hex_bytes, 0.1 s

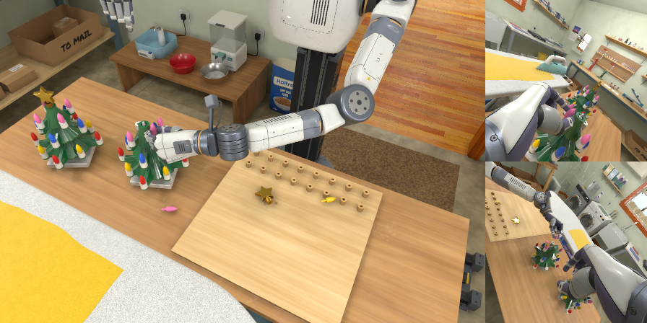R -298 460 907, 0 100 0, 12 0 -99, 11, tips 15 29 124, 15 66 125, 7 44 75, -10 40 66, -21 39 60. L -223 626 665, -59 35 73, 79 9 60, 3, tips 15 -35 124, 16 -60 125, 6 -45 63, -10 -43 56, -22 -42 51. Base. Camera 843, 0 74 67, 100 0 0

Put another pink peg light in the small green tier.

800800800800800800E2C8008008008008008008008008008008008008008008007D67F281C82B83D7C1FF1800800800800800800800800800800800800800800800800800800
